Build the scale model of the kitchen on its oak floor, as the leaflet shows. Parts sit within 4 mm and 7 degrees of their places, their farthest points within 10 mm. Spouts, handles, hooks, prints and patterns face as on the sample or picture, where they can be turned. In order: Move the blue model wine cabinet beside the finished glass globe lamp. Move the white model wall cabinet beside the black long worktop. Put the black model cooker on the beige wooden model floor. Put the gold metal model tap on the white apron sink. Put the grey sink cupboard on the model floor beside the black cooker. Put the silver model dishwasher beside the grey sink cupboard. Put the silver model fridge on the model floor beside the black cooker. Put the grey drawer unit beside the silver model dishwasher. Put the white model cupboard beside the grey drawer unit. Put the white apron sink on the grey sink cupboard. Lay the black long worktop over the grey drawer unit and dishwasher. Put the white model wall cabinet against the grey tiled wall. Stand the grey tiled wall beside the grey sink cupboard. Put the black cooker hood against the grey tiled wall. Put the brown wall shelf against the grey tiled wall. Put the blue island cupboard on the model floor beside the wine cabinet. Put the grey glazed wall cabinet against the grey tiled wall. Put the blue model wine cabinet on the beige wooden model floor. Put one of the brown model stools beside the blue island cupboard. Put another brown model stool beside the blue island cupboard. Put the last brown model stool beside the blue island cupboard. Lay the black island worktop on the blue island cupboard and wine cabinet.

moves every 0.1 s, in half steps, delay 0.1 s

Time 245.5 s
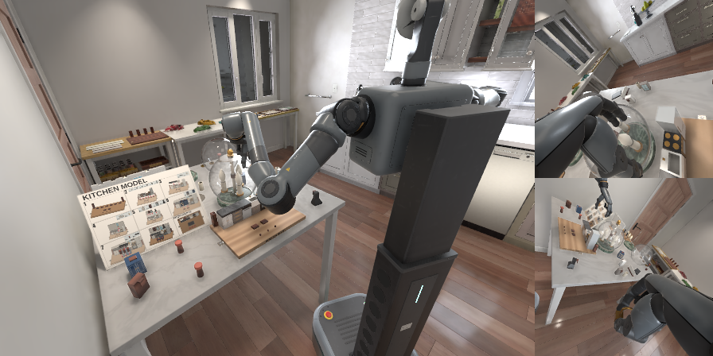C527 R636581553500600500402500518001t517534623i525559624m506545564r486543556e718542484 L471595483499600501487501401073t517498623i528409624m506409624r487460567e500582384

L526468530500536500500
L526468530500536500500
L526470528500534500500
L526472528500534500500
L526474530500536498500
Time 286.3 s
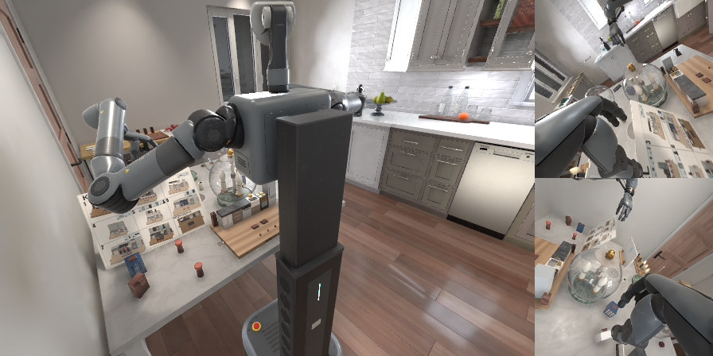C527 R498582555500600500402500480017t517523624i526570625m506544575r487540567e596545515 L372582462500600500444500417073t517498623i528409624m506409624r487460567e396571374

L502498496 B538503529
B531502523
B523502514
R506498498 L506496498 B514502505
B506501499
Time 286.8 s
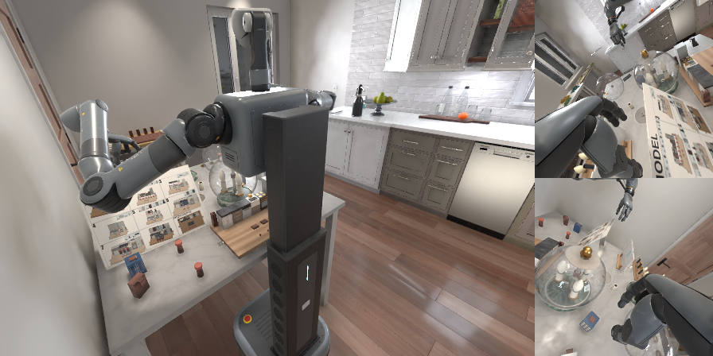C527 R467582569501600500406501467017t517523624i526570625m506544575r487540567e570545542 L354582460501600500455500410073t517498623i528409624m506409624r487460567e390571376

hold
hold
L502500498
R498500498
hold
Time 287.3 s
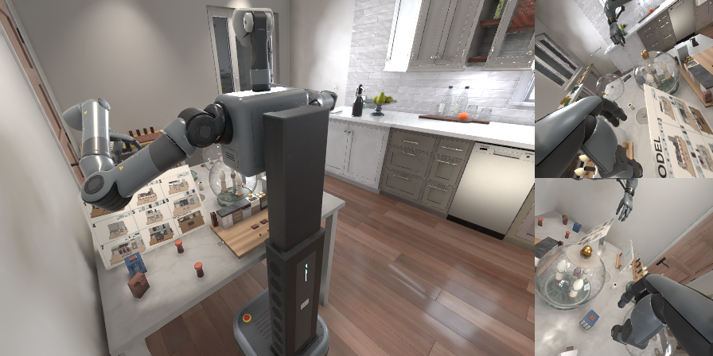C527 R469582569500600500405500468017t517523624i526570625m506544575r487540567e570545542 L356582462500600500455500411073t517498623i528409624m506409624r487460567e389571378

hold
hold
hold
hold
B500500500
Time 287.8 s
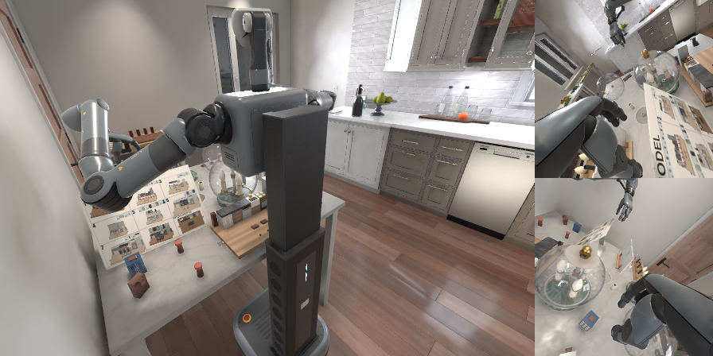C527 R468582569500600500405500468017t517523624i526570625m506544575r487540567e570544543 L355582461500600500455500411073t517498623i528409624m506409624r487460567e389571377

hold
hold
hold
hold
hold
Rt500498500i500503500m500500501
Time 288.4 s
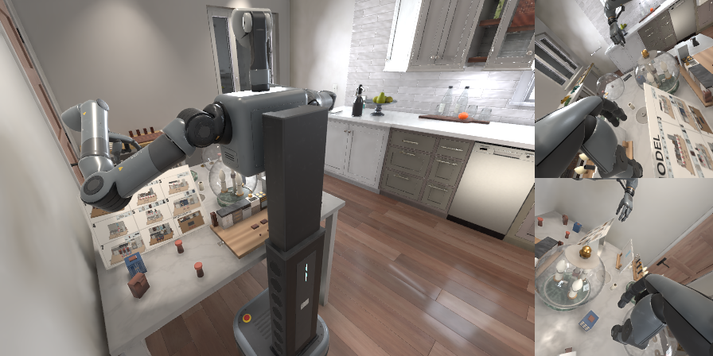C527 R468582569500600500405500468017t517523624i526570625m506544575r487540567e570544543 L355582461500600500455500411073t517498623i528409624m506409624r487460567e389571377

Rt500489502i501513502m500502516
Rt500476501i502526501m500515536
Rt500470499i503527499m500547545
Rt500475496i502522496m500558531
Rm500541512
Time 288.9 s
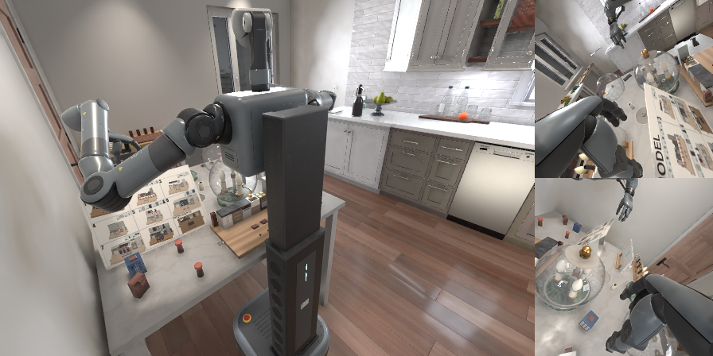C527 R468582569500600500405500468060t517501625i528594627m506560613r487540567e570544543 L355582461500600500455500411073t517498623i528409624m506409624r487460567e389571377

Rm500522500
hold
Rt500499500m500505500
hold
R502504500500498500500t500511502i500497501m500495500
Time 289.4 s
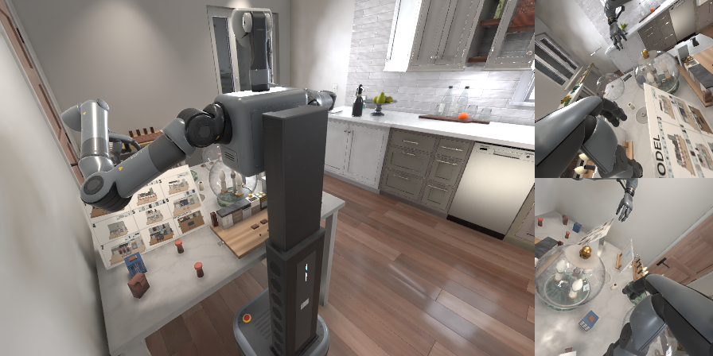C527 R468582569500600500405500468096t517487622i529604624m506606624r487540567e570544543 L355582461500600500455500411073t517498623i528409624m506409624r487460567e389571377

R504516502500492500500t500517502i499492501m500489500
R506532506500486500500t500516501i499489500m500488500
R509548509500478500500t500512500i499491499m500488500
R511560511500474500500t500505500m500488500
R511570511500470500500t500507500i499494499m500488500
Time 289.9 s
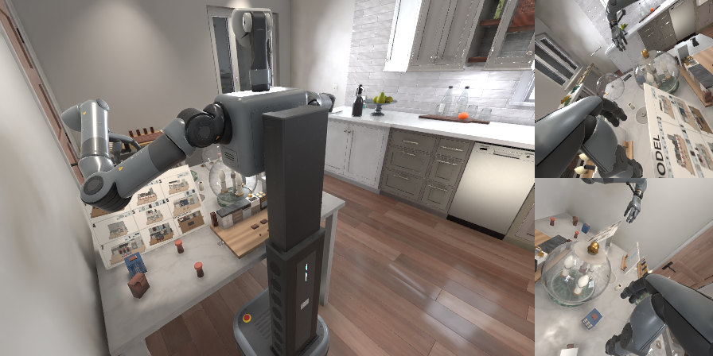C527 R469588570500600500409500458071t517505624i528592626m506593625r487540567e568548543 L355582461500600500455500411073t517498623i528409624m506409624r487460567e389571377

R511576511500468500500t500505500m500495500
R511580511500468498500i499495500m500496500
R511582511500468498500i500495500
R511588511500468500500t500503500i500498500m500497500
R511592509502472500500t500501500i500498500m500499500
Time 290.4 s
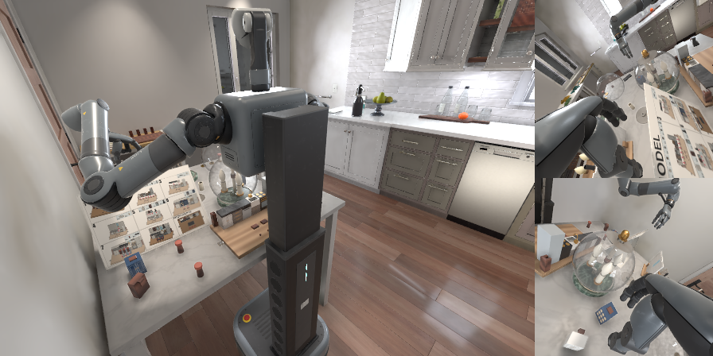C527 R472610573500600500426500433055t517512624i527584625m506582625r487540567e562559544 L355582461500600500455500411073t517498623i528409624m506409624r487460567e389571377

R508590507502478500500t500499500i500498500
R504582506500484500500t500499500m500501500
R502564502500492500500i500499500e480518499
R502546500502496500500
R500528500
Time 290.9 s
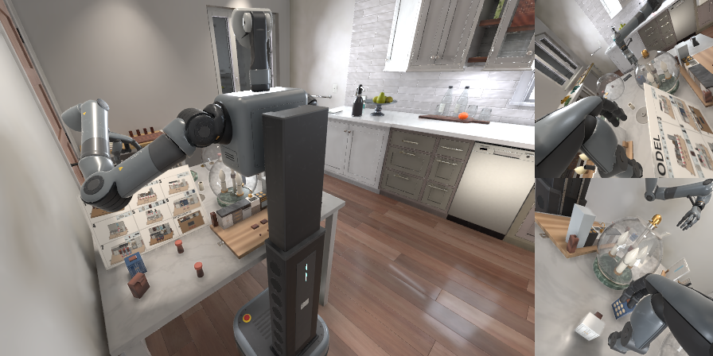C527 R474633575500600499440499420053t517512624i527582625m506582625r487540567e554568544 L355582461500600500455500411073t517498623i528409624m506409624r487460567e389571377

R500516498
R502506500
hold
R500500502
hold
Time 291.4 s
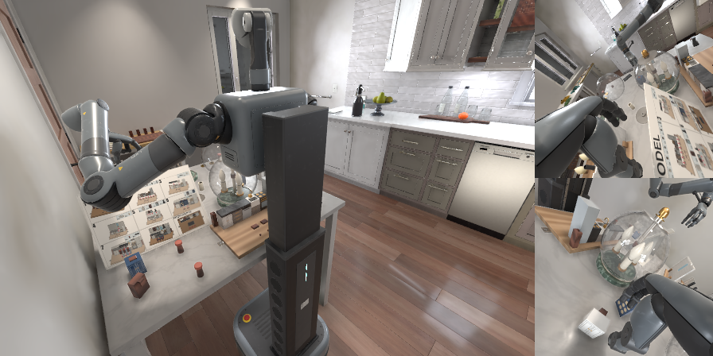C527 R474637575500600500440500420053t517512624i527582625m506582625r487540567e553569543 L355582461500600500455500411073t517498623i528409624m506409624r487460567e389571377

hold
R502502498
R515516489498502500500
R529532482498504500500
R523548487500504500500
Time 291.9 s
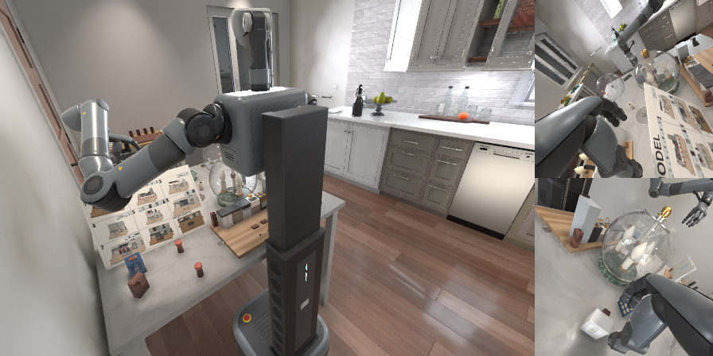C527 R476639574500600500440500420053t517512624i527582625m506582625r487540567e554570543 L355582461500600500455500411073t517498623i528409624m506409624r487460567e389571377

R510554493
R502548498
R500536500
R500522500
R500510498
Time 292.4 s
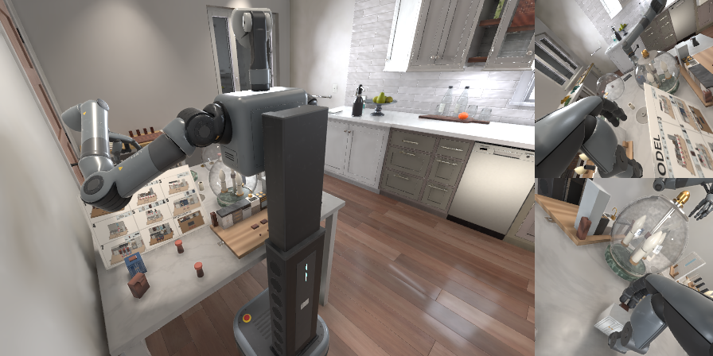C527 R479651572500600500439500421053t517512624i527582625m506582625r487540567e554574540 L355582462500600500455500411073t517498623i528409624m506409624r487460567e389571377

R500502500
hold
hold
hold
Rt500505500i500495500m500495500
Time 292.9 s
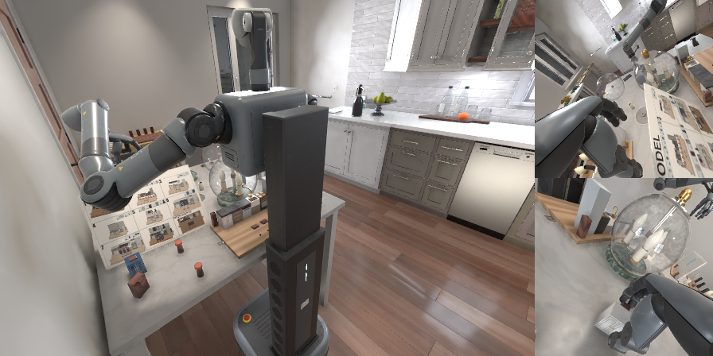C527 R479652572500600500439500421053t517512624i527582625m506582625r487540567e553575540 L355582461500600500455500411073t517498623i528409624m506409624r487460567e389571377

hold
Ri500495500m500495500
Rt500504500i500495500m500495500
Rt500504500i500495500m500495500
Rt500504500i500495500m500495500
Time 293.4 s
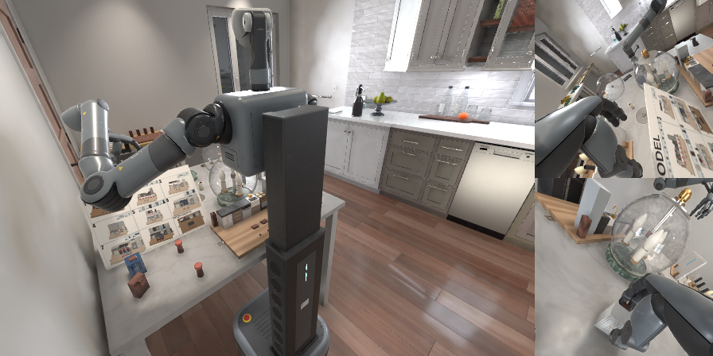C527 R479652572500600500439500421041t517518624i526575625m506575625r487540567e554575540 L355582461500600500455500411073t517498623i528409624m506409624r487460567e389571377

Rt500504500i500495500m500495500
Rt500504500i500495500m500495500
Rt500499500i500501500m500495500
Ri500501500m500495500
Rt501506499i500496499m500499499
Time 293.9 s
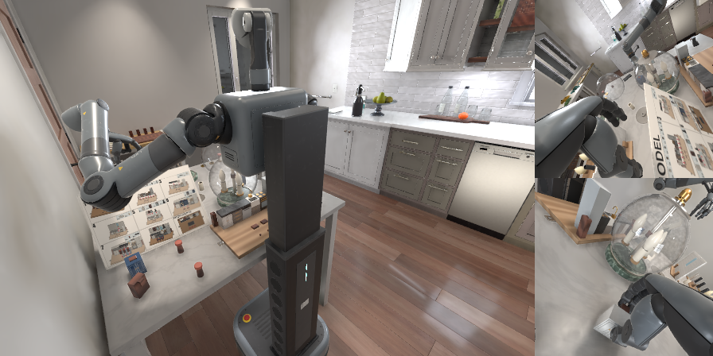C527 R479652572500600500439500421034t517519624i526571625m506568625r487540567e554575540 L355582461500600500455500411073t517498623i528409624m506409624r487460567e389571377

Rt501513498i499493499m500497498r500500498
Rt501518496i499490498m500495497r500500497
Rt501510498i499493498m500498499r500500497
Rt501506499r500500497
Rt502508499i499491498r500500497
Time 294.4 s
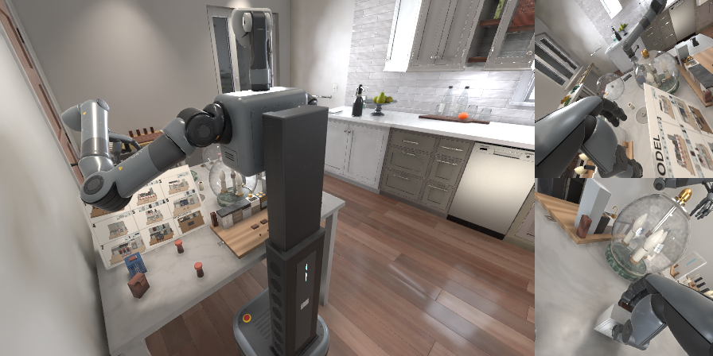C527 R479652572500600500438500421028t516523623i526571625m506564623r487540564e554575540 L355582461500600500455500411073t517498623i528409624m506409624r487460567e389571377

Rt502510498m500499500r500500497
Rt502512498m500498500r500500497
Ri499490499m500497500r500500497
R502488498i499489498r500501497 L496500504500496500500t500493500i499507500m500506500
R502470498 L487502513500488500500t500488500i499512500m500511500
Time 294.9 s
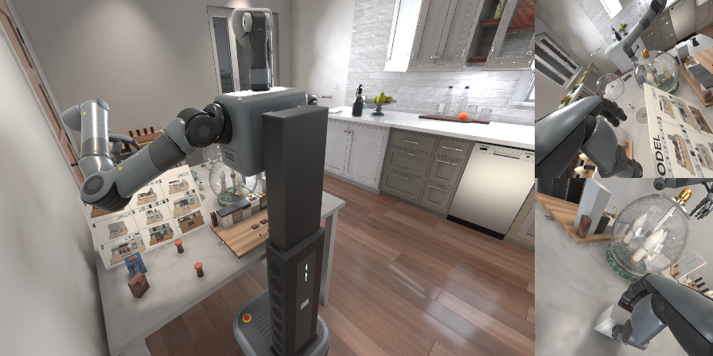C527 R479652572500600500439500421028t516523623i526571625m506564624r487540559e554575540 L355582462500600500455500411072t517498623i528409624m506409624r487460567e389571377

R502448498 L477504523500482500500t500487500i499513500m500512500
R500430496t503513498r500501499 L468504532500474500500t500488500i499512500m500512500
R497418490t503515497m500497499 L462506536500470500500t500490500i499512500m500512500
R495410486t503517496i499488497m500497498r500502499e527460508 L458506541500466500500t500491500i499510500m500511500
R493416476t503518495i499487497m500496498e524460506 L456506541502464502500t500492500i500505500m500505500
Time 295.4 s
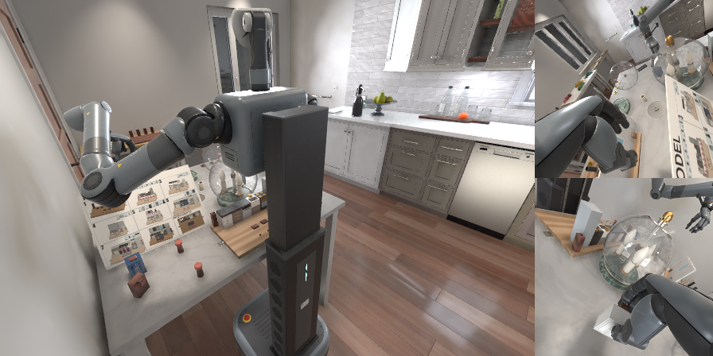C527 R478634571500600500438500421027t517523624i526571625m506563623r487542557e559569541 L347584469501600499476500403035t517480623i526429625m506428625r487460567e387570381

R488428465 L457508543502464502500t500498500i500503500m500504500
R486448461 L459510543502464500500t500497500
R488472465 L457510543500464500500t500499500
R491488477 L457510543500464502500t501492498i500505499m500504498r500500498
L457512545500464502500t500499500i500501500m500501500r500500501
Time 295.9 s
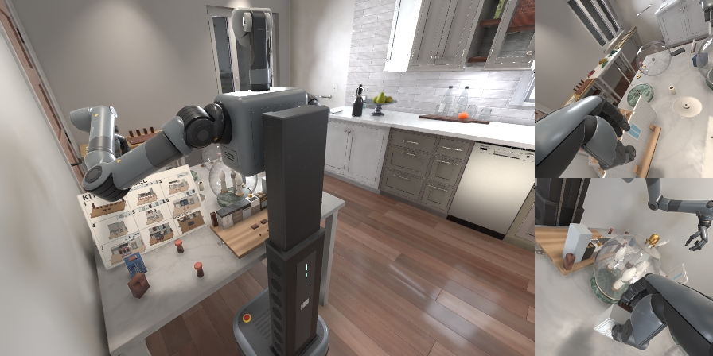C527 R476620562500600500438500421027t517524623i526571625m506563623r486543556e564562542 L336586480501600500507500400025t517475624i525433625m506433625r487460567e383569388

L457514545502464502500i500499500m500499500r500500501
R500500500 L457516545502464502500m500498501r500500501
L459522543500464500500
L457526543500464500500
L459538543500466502500
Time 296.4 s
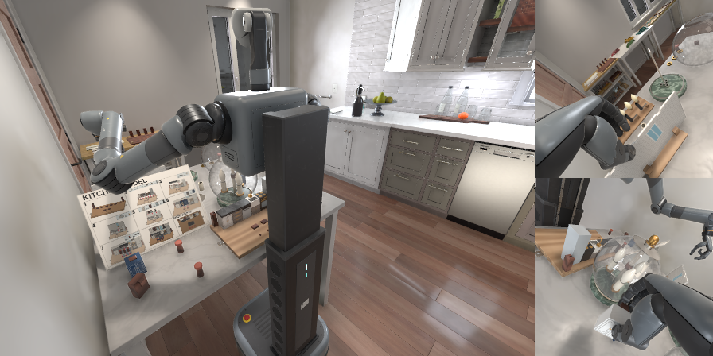C527 R475620561500600500438500421027t517524623i526571625m506563623r486543556e564562542 L323591493501600499543499410023t517473623i525434624m506434624r487460567e380569399

L460550541502468502500
L468554530502474502500
L481550517500484502500
L493540508500492500500
L498526502
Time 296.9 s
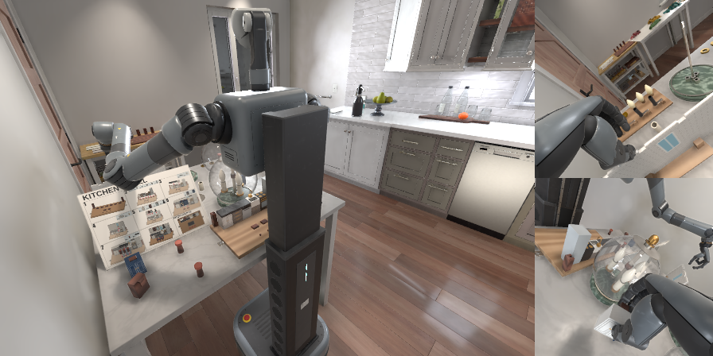C527 R475620561500600500438500421027t517524623i526571625m506563623r486543556e564562541 L315604501500600500562500422023t517473623i525434624m506434624r487460567e381573410

L500512500
L500506500
hold
hold
hold
L500500498
